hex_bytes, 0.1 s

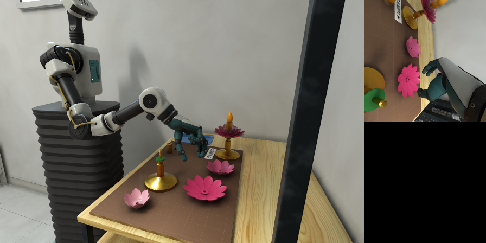R 38 275 607, 23 87 -43, 88 1 48, 44, tips 15 17 124, 24 77 125, 6 76 125, -10 40 66, -21 39 59. Base. Camera 407, 0 26 97, 100 -1 0

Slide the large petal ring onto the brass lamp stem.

8028027FD8008008008A38008008008008008008008008008008008008008008008C486779C
